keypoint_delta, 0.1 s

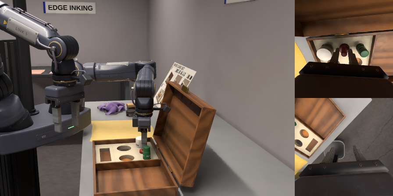R -233 293 862, 0 100 0, -49 0 -87, 59. L -9 463 1128, 0 100 0, 1 0 -100, 28. Base. Camera 1366, 0 24 97, 100 -1 0

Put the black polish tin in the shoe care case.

L500480500500500500500500500 B500500500
